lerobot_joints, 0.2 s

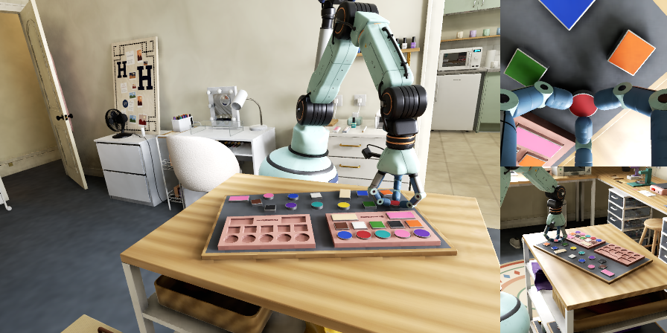R joints 55 29 97 10 49 -90, 281 -424 17, 0 0 -100, 88 47 0, 25, tips 0 -21 133, 17 10 133, -18 10 133. Torso joints 235. Base. Camera 287 -1187 384, -44 84 -33, 89 44 -9
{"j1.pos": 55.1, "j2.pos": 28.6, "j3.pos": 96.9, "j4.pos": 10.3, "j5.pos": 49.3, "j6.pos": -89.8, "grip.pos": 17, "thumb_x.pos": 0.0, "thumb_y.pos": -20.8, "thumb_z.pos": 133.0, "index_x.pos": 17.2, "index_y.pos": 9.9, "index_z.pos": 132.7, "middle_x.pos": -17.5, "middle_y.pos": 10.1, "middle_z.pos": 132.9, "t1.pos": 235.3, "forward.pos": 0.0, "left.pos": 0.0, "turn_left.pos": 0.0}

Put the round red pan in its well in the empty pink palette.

{"j1.pos": 55.1, "j2.pos": 28.7, "j3.pos": 96.9, "j4.pos": 10.3, "j5.pos": 49.3, "j6.pos": -89.8, "grip.pos": 7, "thumb_x.pos": 0.0, "thumb_y.pos": -18.9, "thumb_z.pos": 131.1, "index_x.pos": 13.3, "index_y.pos": 8.0, "index_z.pos": 129.8, "middle_x.pos": -12.6, "middle_y.pos": 7.1, "middle_z.pos": 129.9, "t1.pos": 235.3, "forward.pos": 0.0, "left.pos": 0.1, "turn_left.pos": 0.0}
